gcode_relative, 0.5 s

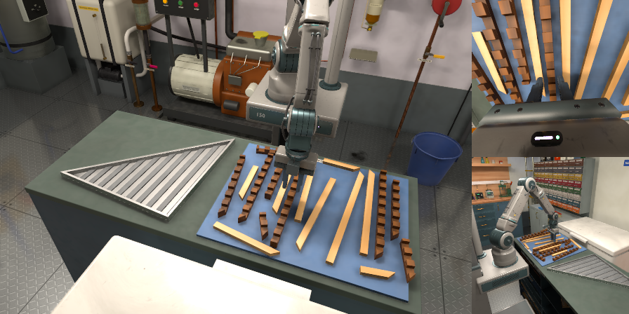R 525 138 71, 1 -1 -100, 0 100 -1, 30. Base. Camera 1286 243 791, -73 -27 -63, -35 94 0

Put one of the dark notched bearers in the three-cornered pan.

G91 G1 X-3.4 Y1.4 Z-17.4 A0.4 B0.2 C0.0 S29.6
